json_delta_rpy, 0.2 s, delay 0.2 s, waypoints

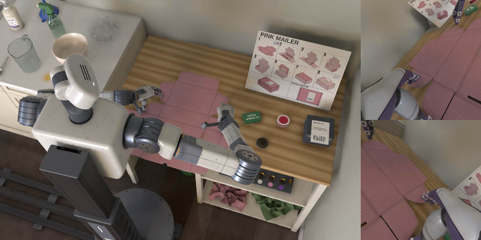R 456 -394 823, 19 6 -98, 94 27 20, 96, tips 16 -9 123, 21 106 124, 4 106 125, -13 107 122, -28 104 102. L 478 -41 826, 17 -11 -98, -82 54 -21, 96, tips 14 13 123, 21 -106 124, 4 -106 125, -13 -107 122, -28 -104 102. Base. Camera -503 -559 2399, 49 19 -85, 26 -96 -7

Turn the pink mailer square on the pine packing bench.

{"right": {"position": {"x": 0.5, "y": -0.3, "z": -2.9}, "rotation": {"roll": 0.1, "pitch": -0.5, "yaw": 0.0}, "thumb": {"thumb_x": -0.1, "thumb_y": 1.0, "thumb_z": 0.3}, "index": {"index_x": 0.0, "index_y": -0.1, "index_z": 0.0}, "ring": {"ring_x": 0.0, "ring_y": -0.1, "ring_z": 0.0}}, "left": {"position": {"x": -2.9, "y": -0.8, "z": 0.1}, "rotation": {"roll": 0.0, "pitch": 0.1, "yaw": 0.0}, "thumb": {"thumb_x": 0.9, "thumb_y": -0.9, "thumb_z": 0.8}, "middle": {"middle_x": 0.0, "middle_y": 0.1, "middle_z": 0.0}}}
